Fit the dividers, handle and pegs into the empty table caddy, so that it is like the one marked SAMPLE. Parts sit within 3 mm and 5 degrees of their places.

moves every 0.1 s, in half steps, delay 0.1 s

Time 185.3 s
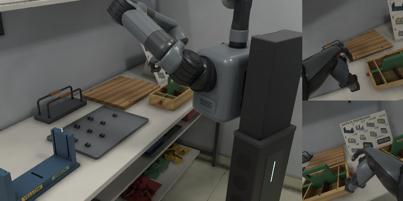C524 R568638677431564465455500589039t517509616i527584617m506544575r487540566e674612609 L512623609511598518592497461030t517485608i527422609m506456575r487460567e477538531

hold
hold
hold
hold
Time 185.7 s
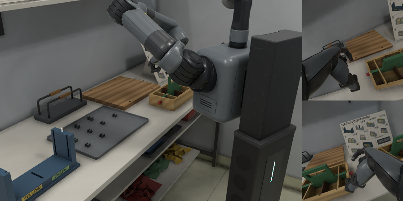C524 R568638677431564465455500589039t517509616i527584617m506544575r487540566e674612609 L512623609511598518592497461030t517485608i527422609m506456575r487460567e477538531

hold
hold
hold
hold
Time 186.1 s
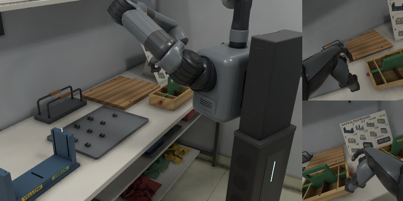C524 R568638677431564465455500589039t517509616i527584617m506544575r487540566e674612609 L512623609511598518592497461030t517485608i527422609m506456575r487460567e477538531

done
